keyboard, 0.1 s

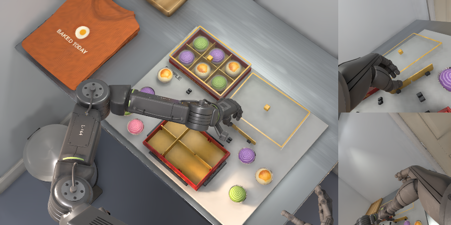R 246 1198 283, -55 3 84, 83 -5 55, 81, tips 13 -10 103, 18 89 104, 3 90 105, -11 90 102, -24 88 86. L 118 1461 602, 18 98 -5, -67 8 -74, 14, tips 13 -27 105, 20 -53 106, 6 -53 106, -8 -34 55, -18 -33 50. Camera 2333, -5 92 40, 100 5 0

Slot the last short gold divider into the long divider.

L> f3
